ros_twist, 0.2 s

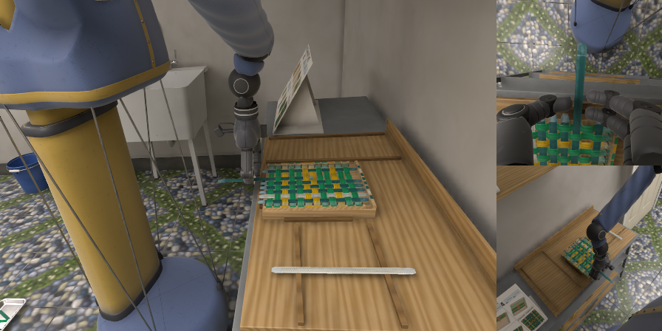R 491 -49 45, -3 0 -100, -25 97 1, 20, tips 0 -22 159, 15 20 160, -15 21 160. Base. Camera 797 -789 499, -34 82 -46, 94 34 -9

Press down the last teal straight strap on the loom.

twist: {linear: {x: -0.150, y: -0.042, z: 0.005}, angular: {x: 0.00, y: 0.00, z: 0.00}}
gripper: {position: 0.020}
thumb: {thumb_x: 0.000, thumb_y: 0.000, thumb_z: 0.000}
index: {index_x: 0.000, index_y: 0.000, index_z: 0.000}
middle: {middle_x: 0.000, middle_y: 0.000, middle_z: 0.000}
cmd_vel: {linear: {x: 0.000, y: 0.000}, angular: {z: 0.00}}
